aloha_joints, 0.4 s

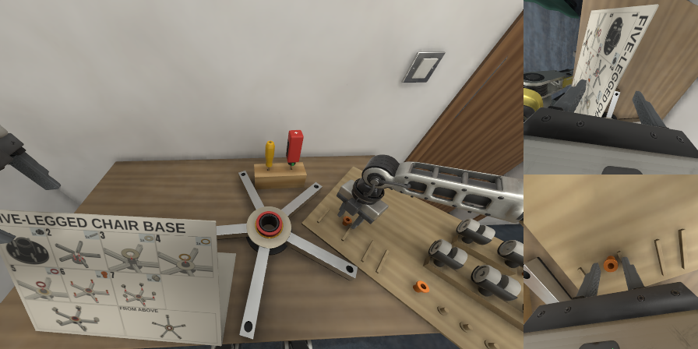R joints 65 58 -89 105 -109 74 105, 400 -269 41, 0 -1 -100, -83 -56 0, 39. L joints 104 93 -79 131 -74 109 137, 269 360 304, 0 0 -100, 99 12 0, 84. Torso joints 435. Base. Head 0 46. Camera 120 0 529, 69 0 -72, 0 -100 0
[1.811, 1.629, -1.374, 2.290, -1.285, 1.905, 2.400, 0.76, 1.131, 1.018, -1.554, 1.840, -1.901, 1.297, 1.840, 0.35, 0.435, 0.000, 0.000, 0.000, 0.001, 0.803]

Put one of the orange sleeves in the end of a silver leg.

[1.811, 1.629, -1.374, 2.290, -1.285, 1.905, 2.399, 0.76, 1.132, 1.019, -1.553, 1.842, -1.901, 1.298, 1.841, 0.00, 0.435, 0.000, 0.000, 0.000, 0.001, 0.803]
